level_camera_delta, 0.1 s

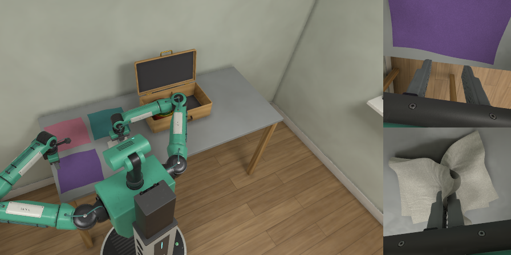R -293 1461 1120, 0 100 1, 86 0 51, 3. L -589 1375 886, 0 100 0, 44 0 -90, 44. Base. Camera 2293, 8 75 66, 99 -11 0

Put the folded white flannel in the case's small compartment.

R500483500500500500497 L500500500 B500500500
